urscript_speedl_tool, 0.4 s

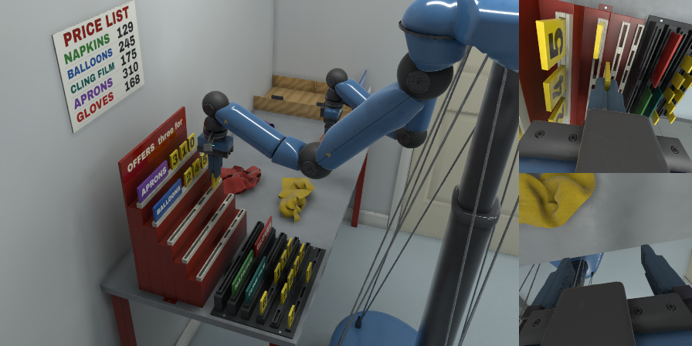R 273 885 1634, 0 100 0, 34 0 94, 94. L -125 814 1269, -4 100 1, 94 5 -34, 5. Base. Camera 1097, 1 54 84, 100 -1 0

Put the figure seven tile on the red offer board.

speedl(in_tool([0.000, 0.000, 0.000, 0.00, 0.00, 0.00]), a=5) # right
rq_move(0) # right
speedl(in_tool([-0.008, -0.045, 0.026, -0.10, 0.00, 0.00]), a=5) # left
rq_move(255) # left
set_base([0.000, 0.000, 0.000])
